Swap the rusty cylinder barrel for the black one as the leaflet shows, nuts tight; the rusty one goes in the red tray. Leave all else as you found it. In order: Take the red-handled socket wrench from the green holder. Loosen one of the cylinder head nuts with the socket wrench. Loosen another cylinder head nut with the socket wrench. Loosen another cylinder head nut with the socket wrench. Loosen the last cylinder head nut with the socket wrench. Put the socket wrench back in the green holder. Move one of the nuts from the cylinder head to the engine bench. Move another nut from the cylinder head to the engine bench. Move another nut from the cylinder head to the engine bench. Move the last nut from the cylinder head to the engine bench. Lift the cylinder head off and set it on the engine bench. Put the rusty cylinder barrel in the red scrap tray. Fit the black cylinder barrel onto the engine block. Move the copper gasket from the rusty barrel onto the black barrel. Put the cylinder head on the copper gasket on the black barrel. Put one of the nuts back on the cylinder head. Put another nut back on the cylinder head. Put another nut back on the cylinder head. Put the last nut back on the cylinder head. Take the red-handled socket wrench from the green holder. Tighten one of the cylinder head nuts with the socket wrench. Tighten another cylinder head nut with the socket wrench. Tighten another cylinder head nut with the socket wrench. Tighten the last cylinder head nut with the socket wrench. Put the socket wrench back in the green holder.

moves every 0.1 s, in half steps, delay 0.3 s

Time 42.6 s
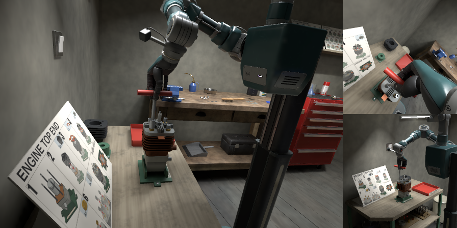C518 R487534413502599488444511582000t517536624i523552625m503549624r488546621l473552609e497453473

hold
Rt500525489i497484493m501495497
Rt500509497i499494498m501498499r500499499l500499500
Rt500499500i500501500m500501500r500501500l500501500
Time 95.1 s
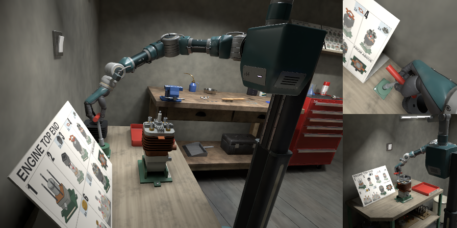C518 R429574447521597490413514453002t515536624i522556625m504551625r487548622l472551610e497489512

R513480493
hold
R507492499
hold
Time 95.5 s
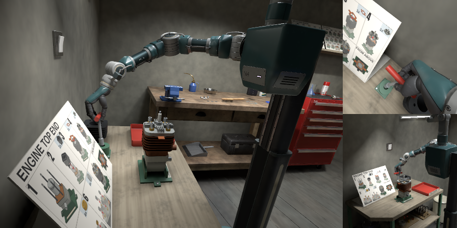C518 R430572446521597490413514453002t515537624i522556626m504551625r487548622l472551610e497487513

hold
R503498500
R506500503
Rt501509497l501499499
R504502502
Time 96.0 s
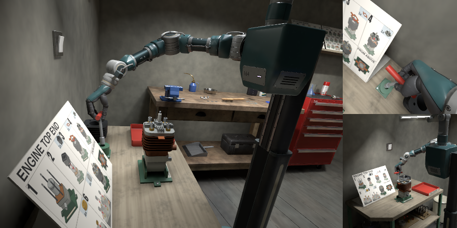C518 R431571446521597490413514453002t515537624i522556626m504551625r487548622l472551610e497487513

R500502500
R499504499
R499504499
R500504500
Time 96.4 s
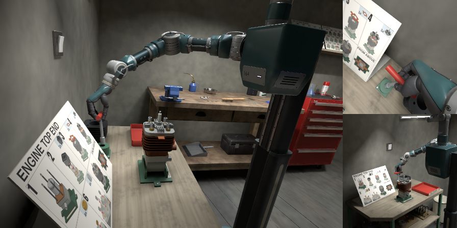C518 R431572447521597490413514453002t516536624i522556626m504551625r487548622l473550609e498487514

R499504501
R499504501
R500504500
R501506501i498493497l500501500
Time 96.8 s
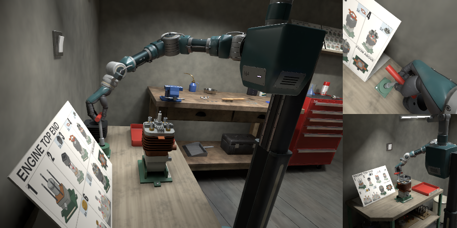C518 R430573447522597490413515453002t516536624i522556626m504551625r487548622l473550609e498488513

R503510500
R506512500
R507512499
hold
